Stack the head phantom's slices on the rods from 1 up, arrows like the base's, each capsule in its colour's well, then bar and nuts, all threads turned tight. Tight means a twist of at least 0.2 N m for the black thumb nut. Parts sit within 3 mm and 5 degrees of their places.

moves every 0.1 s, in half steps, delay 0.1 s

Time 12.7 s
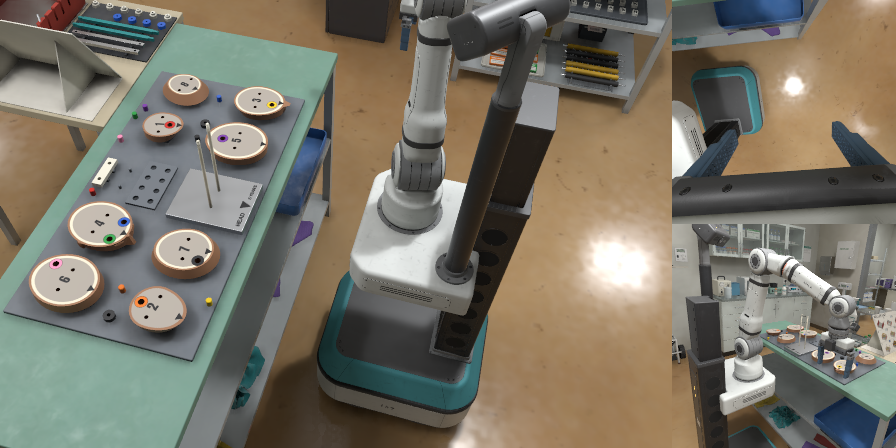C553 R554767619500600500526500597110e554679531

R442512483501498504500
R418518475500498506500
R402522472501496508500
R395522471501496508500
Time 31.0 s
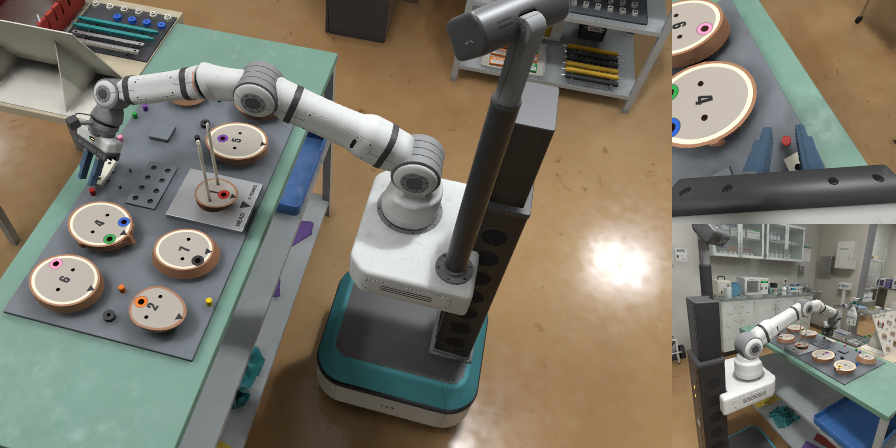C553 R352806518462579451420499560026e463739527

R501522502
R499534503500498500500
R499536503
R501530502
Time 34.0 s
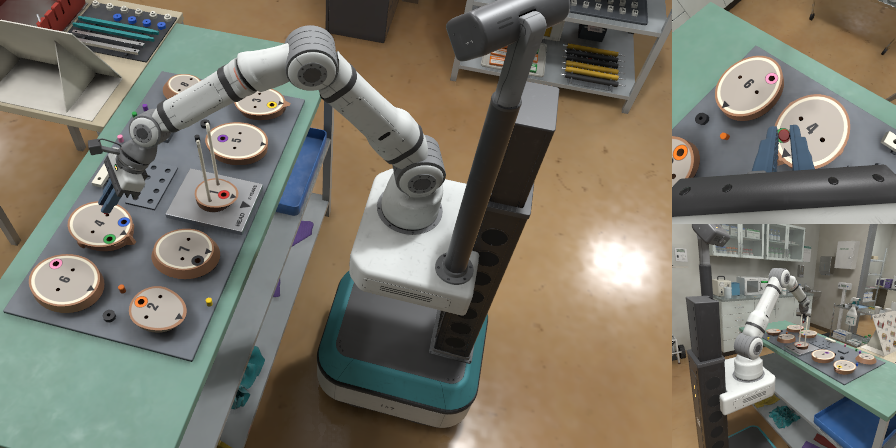C553 R378783479444578473457500590013e494696503

R596444507499532498500
R597448515501532497500
R597452526502532499500
R599458536500532500500
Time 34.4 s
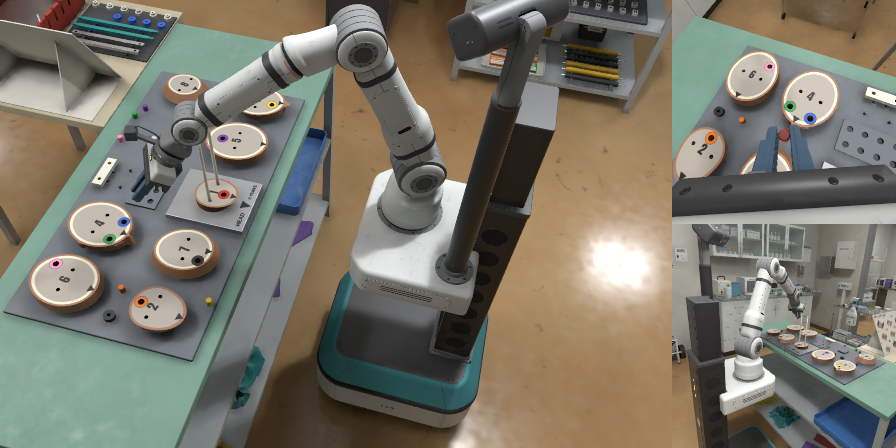C553 R399771480439578487479500598013e516684502

R598466547499534498500
R597476554501536497500
R591492560501538497500
R584506565499540498500
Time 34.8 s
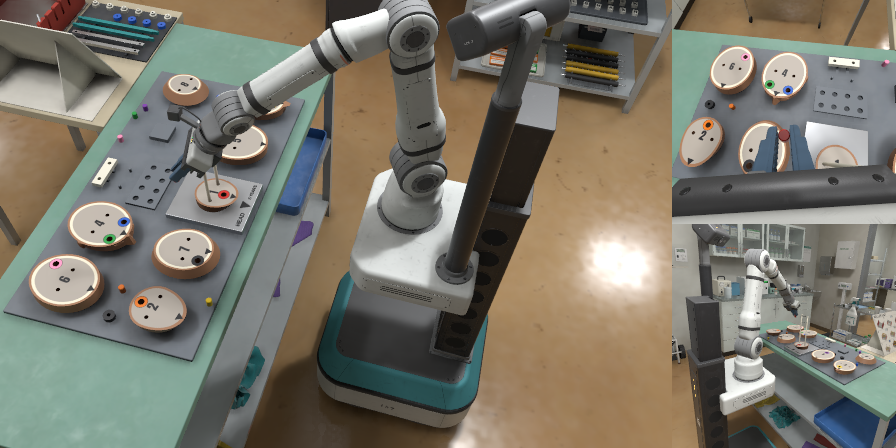C553 R420764488438578502503500600013e538678505

R568522562500538500500
R554538559502536499500
R539558554501534497500
R527574550501534497500
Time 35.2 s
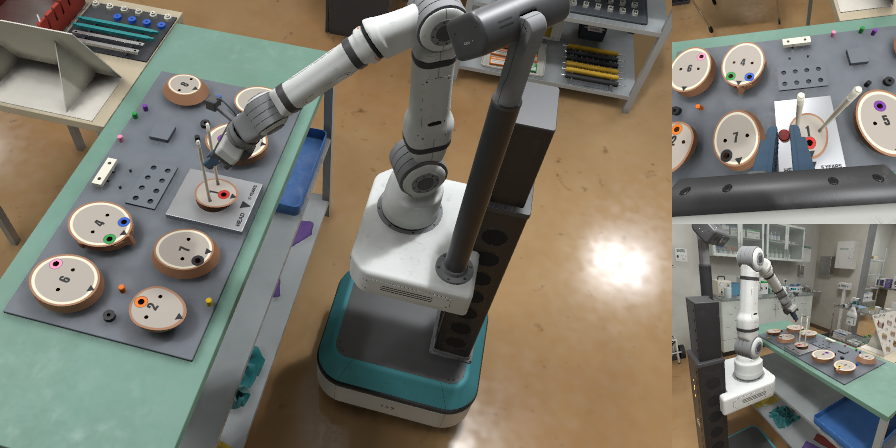C553 R436768501440578518530501595013e550677508

R510590543500532500500
R499598537500530500500
R489598528500526500500
R485588518500520500500
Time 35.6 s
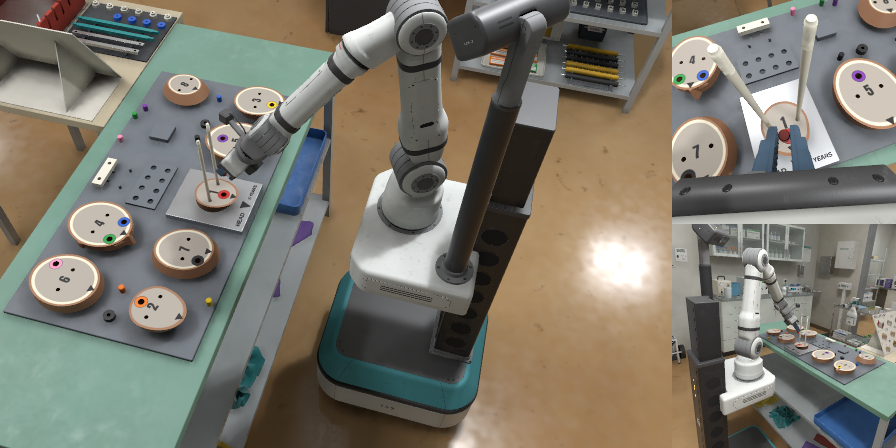C553 R439786510447578532551500586013e537678505

R489566510500512500500
R495542504
R498518501498502501500
hold
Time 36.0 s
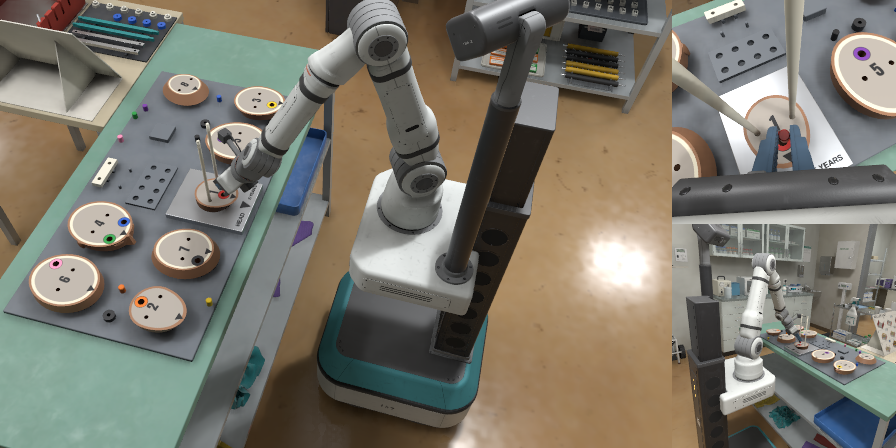C553 R436801513450578537559500580013e522682502

R500500500
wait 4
R500498500
hold
hold
hold
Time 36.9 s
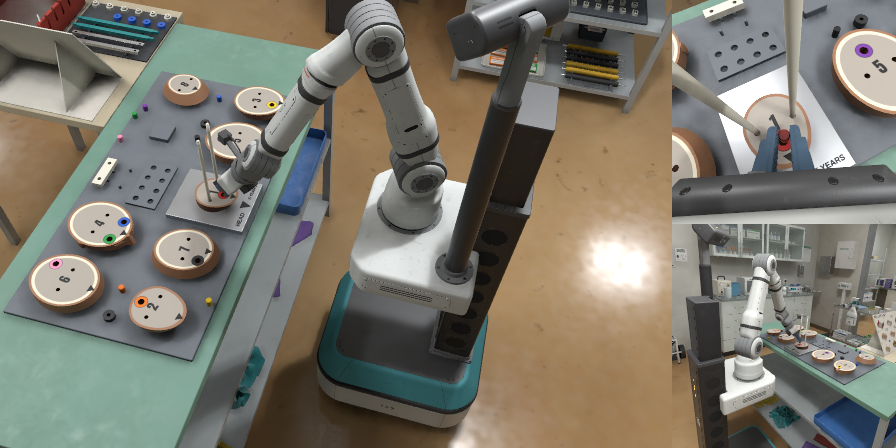C553 R436802513450579536560501580013e521682502

R499508496502500499500
R499514492502502499500
R499518492
R501518497
R501518502
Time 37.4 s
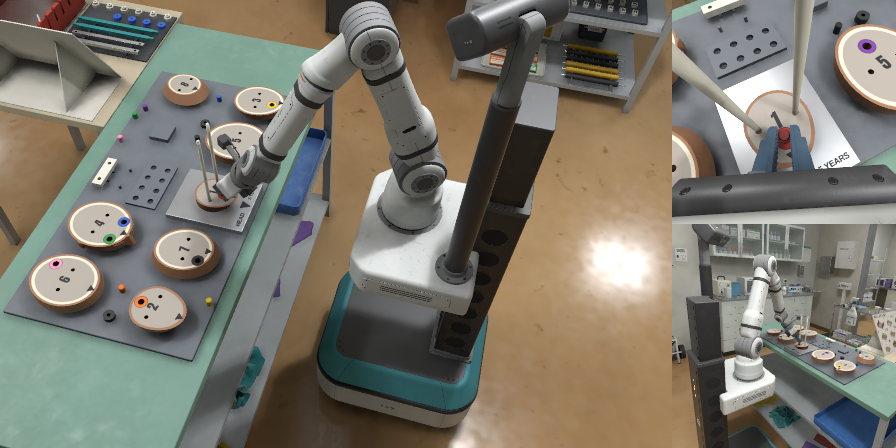C553 R436804512451578538561500580013e518683501

R500514500
hold
hold
hold
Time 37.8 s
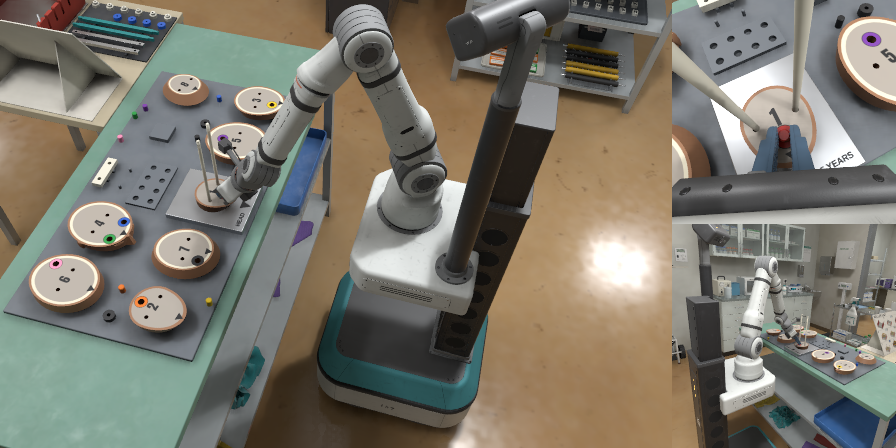C553 R436807512451578538561500580013e516684500

R500500500500500500510
R500500500500500500508
hold
hold
hold
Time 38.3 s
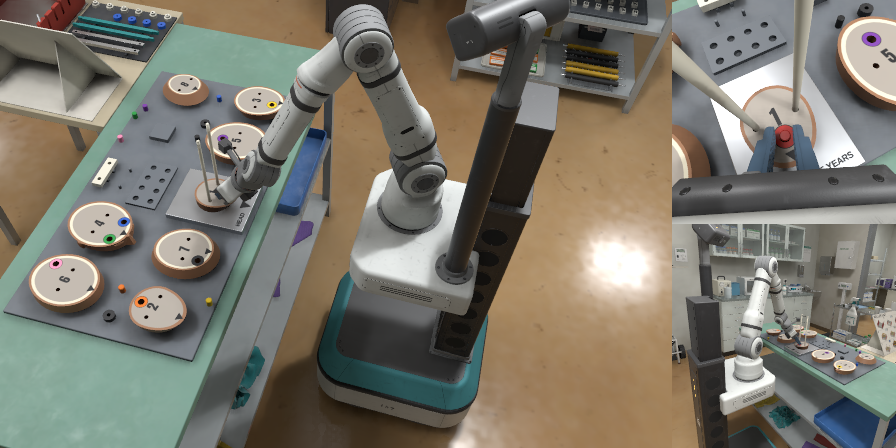C553 R436807512451578538561500580021e516684500

hold
R500492500
R500480500
R501472491
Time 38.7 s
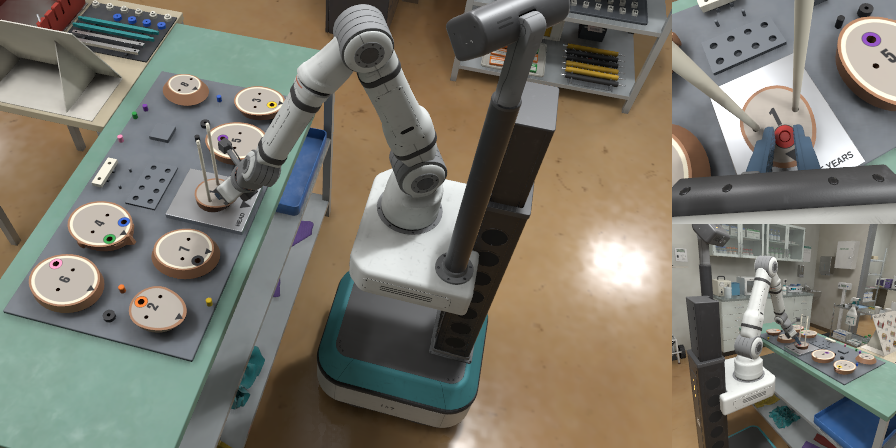C553 R436807512451578538560500580021e516684501

R502472478
R503480452500498500500
R504490424499496498500
R501498404499496496540
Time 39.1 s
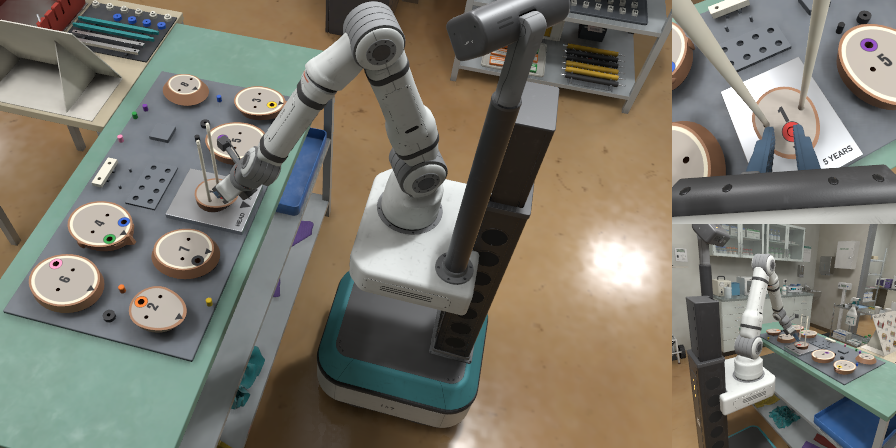C553 R436801507450579537560500580021e521682500

R493500396497496497540
R486500392496494495540
R477500393495492493540
R465500395495490491540
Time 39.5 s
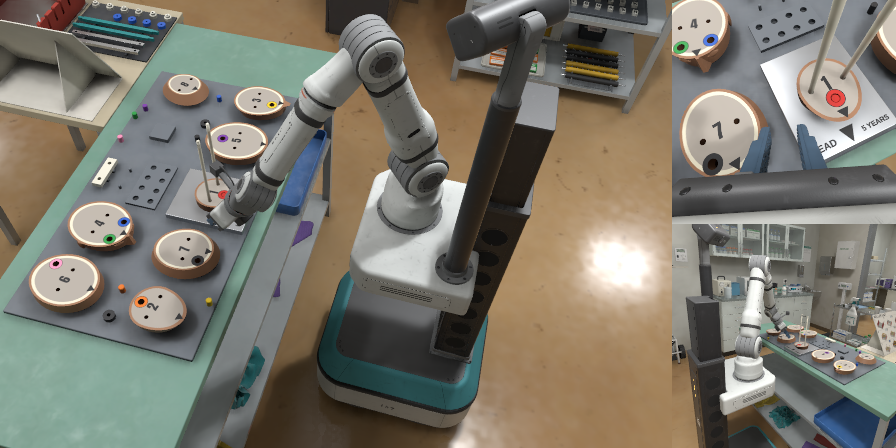C553 R435801485451580534557500582034e519684492

R456500399495490491540
R449500402493488492540
R441500405493488492540
R438502408494488489540
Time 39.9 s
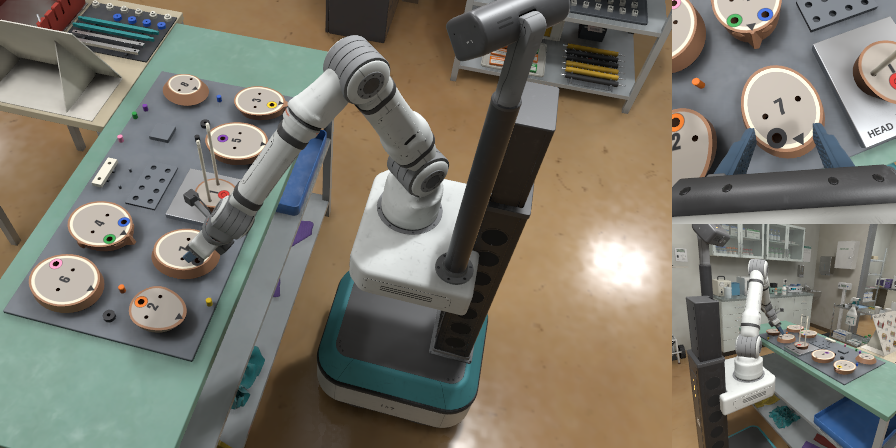C553 R426801463455585527551500586070e512689483

R440504407494488489500
R443504410495488491500
R449504414495488491500
R459504430495490493500
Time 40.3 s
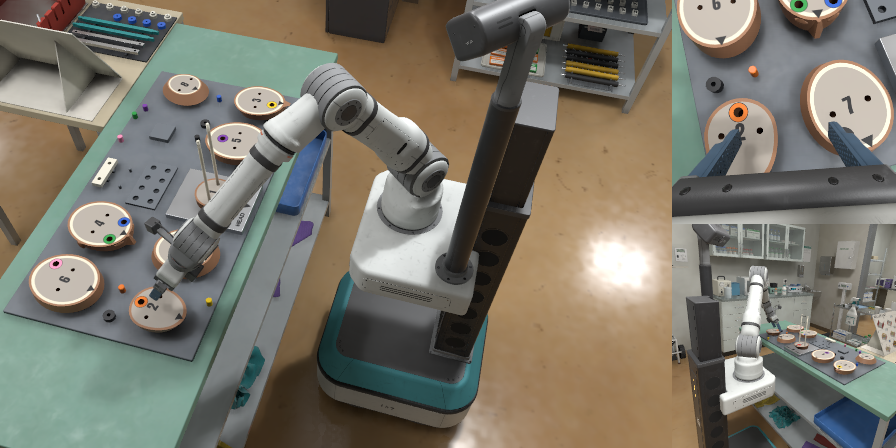C553 R413801443459589520544499590106e502698474

R474502452496494495500
R488500474497496499500
R494500489
hold
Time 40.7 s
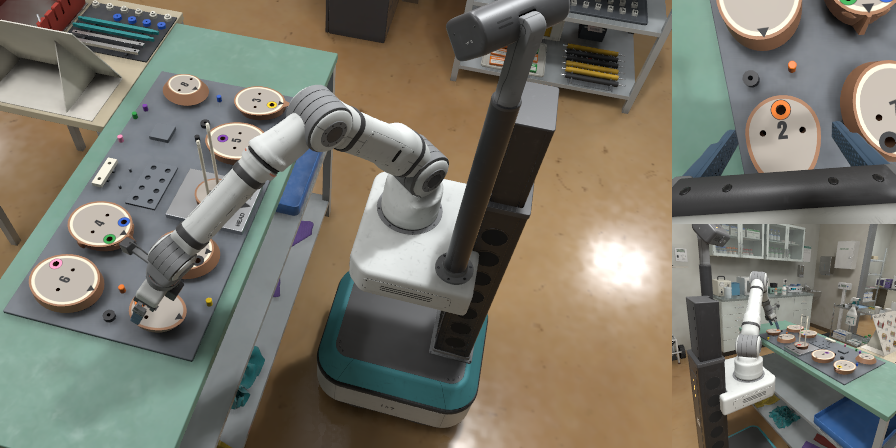C553 R407802432462591516539500592110e497705469

hold
hold
R503508501
R503518501
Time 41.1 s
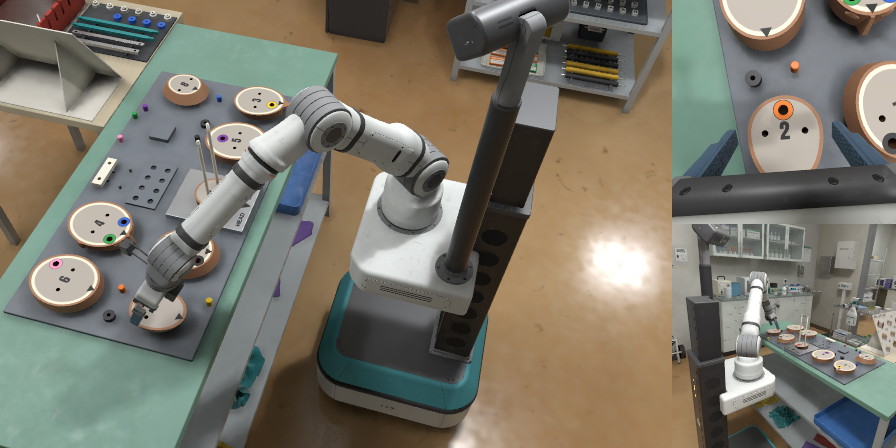C553 R407802431462591516538500592110e496705468

R502530499499500498500
R502536499
R502532499
R503526501
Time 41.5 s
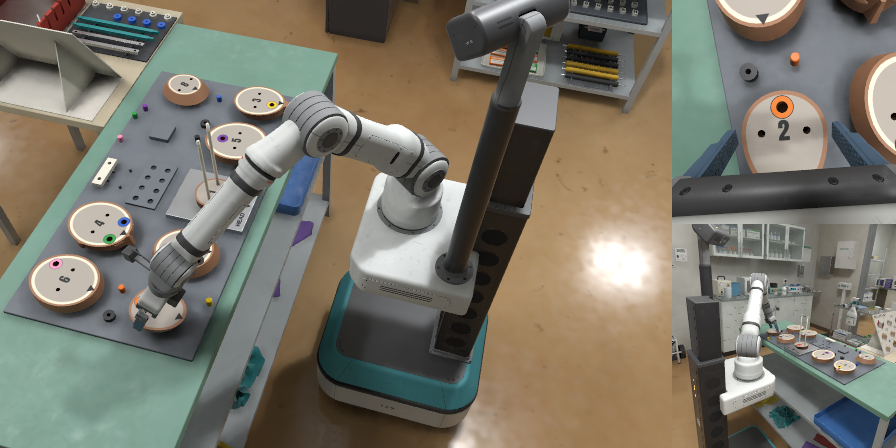C553 R407809431462591515538500592110e495707467

R501522502
R500518500
R499510498
hold
